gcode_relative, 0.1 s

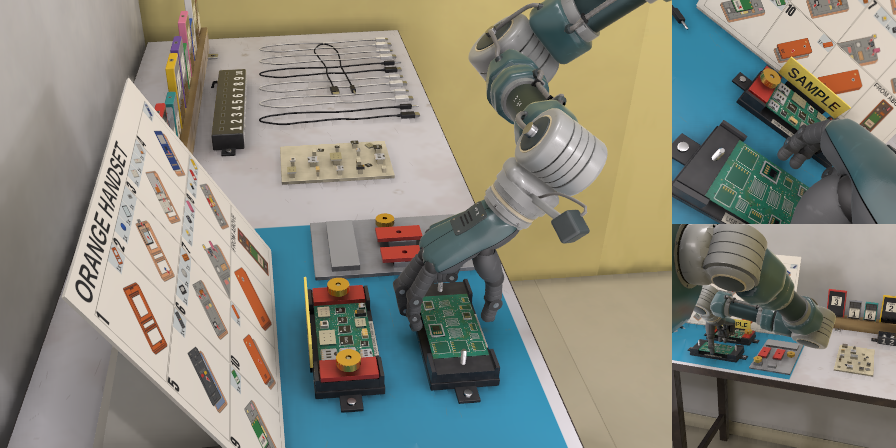R 446 46 36, 1 0 -100, 100 -1 1, 70, tips 15 5 124, 24 89 125, 6 89 125, -10 40 65, -22 40 59. Base. Camera 631 740 616, -7 -84 -54, -100 9 -2

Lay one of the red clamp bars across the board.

G91 G1 X19.0 Y1.0 Z9.5 A0.0 B-0.1 C3.9 S51.5
M100 (thumb) 0.0 5.0 0.0
M100 (index) 0.0 -6.0 0.0
M100 (middle) 0.0 -5.0 0.0
